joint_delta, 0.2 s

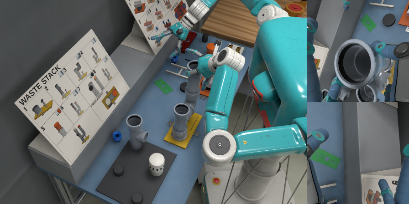R joints 34 89 -33 132 62 -50 131, 462 -316 226, 66 26 -71, 37 -93 0, 108, tips 0 -60 123, 94 0 111, 0 61 123, -94 0 111. L joints 80 22 -54 121 -125 81 -41, 366 -97 301, 38 -60 -71, -85 -52 -2, 52, tips 0 34 122, 75 0 122, 0 -31 124, -82 0 120. Torso joints 423. Base. Camera 571 800 1149, -3 -66 -75, -100 5 0

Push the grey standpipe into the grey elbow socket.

R500500500501499500501501t500500500i503500497m500500500r497500497 L505502507504508505503504t500503500i501500500m500498500r499500500 B500500500
